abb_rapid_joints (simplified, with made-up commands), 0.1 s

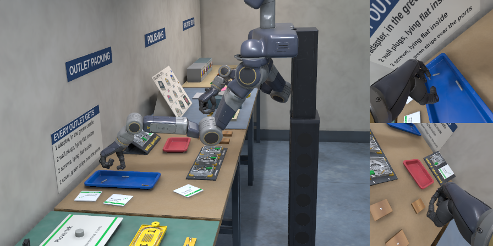R joints -65 -47 94 106 75 -77 -44, 347 -397 126, 0 0 -100, 87 49 0, 0, tips 17 40 106, 19 51 108, 6 43 69, -10 41 61, -21 40 55. L joints -15 39 35 64 -9 -62 -21, 646 222 58, 0 0 -100, -100 4 0, 17, tips 17 -24 107, 17 -68 108, 6 -44 74, -10 -40 66, -22 -39 60. Torso joints 632. Base. Camera -10 1887 756, 20 -94 -28, -98 -19 -4
T_ROB_R: MoveAbsJ [-65.3,-47.4,94.5,106.3,74.7,-76.9,-44.5], v10, fine, tool0;
T_ROB_R: g_MoveTo 0.0;
T_ROB_R: Set_thumb [17.2,39.5,106.3];
T_ROB_R: Set_index [19.2,50.9,107.9];
T_ROB_R: Set_middle [6.4,43.2,68.5];
T_ROB_R: Set_ring [-9.6,41.4,60.9];
T_ROB_R: Set_little [-21.2,40.4,54.9];
T_ROB_L: MoveAbsJ [-14.7,39.3,34.6,63.7,-8.6,-61.8,-21.1], v10, fine, tool0;
T_ROB_L: g_MoveTo 17.4;
T_ROB_L: Set_thumb [16.6,-23.7,106.8];
T_ROB_L: Set_index [17.0,-68.4,107.9];
T_ROB_L: Set_middle [6.1,-43.8,74.1];
T_ROB_L: Set_ring [-9.5,-39.8,66.5];
T_ROB_L: Set_little [-21.6,-38.8,59.8];
Set_torso [632.0];
Set_base [0.0,0.0,0.0];

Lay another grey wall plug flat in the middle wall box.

T_ROB_R: Set_thumb [18.2,40.5,105.3];
T_ROB_R: Set_index [20.2,49.9,106.9];
T_ROB_R: Set_middle [6.3,43.3,68.5];
T_ROB_R: Set_ring [-9.7,41.5,60.8];
T_ROB_R: Set_little [-20.8,40.4,54.7];
T_ROB_L: MoveAbsJ [-14.3,39.8,34.5,62.7,-8.5,-61.6,-21.8], v40, fine, tool0;
T_ROB_L: g_MoveTo 13.7;
T_ROB_L: Set_thumb [17.6,-26.7,106.8];
T_ROB_L: Set_index [18.0,-63.4,108.0];
T_ROB_L: Set_middle [5.8,-43.9,73.7];
T_ROB_L: Set_ring [-9.5,-39.8,66.6];
T_ROB_L: Set_little [-21.3,-38.8,59.0];
Set_base [0.0,-0.1,0.0];
